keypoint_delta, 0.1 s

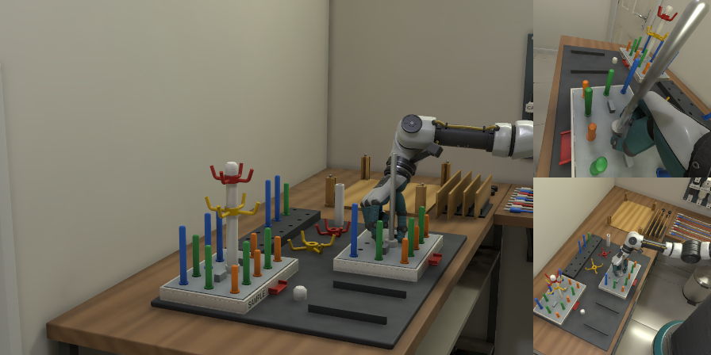R 258 486 1580, 14 94 -30, -88 -2 -47, 23, tips 15 20 124, 15 73 125, 6 43 74, -10 40 66, -22 39 60. Base. Camera 541, 0 22 98, 100 0 0

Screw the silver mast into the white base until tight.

R501500500496500498504500502t500500500i500500500m500500500l500500500 B500500500
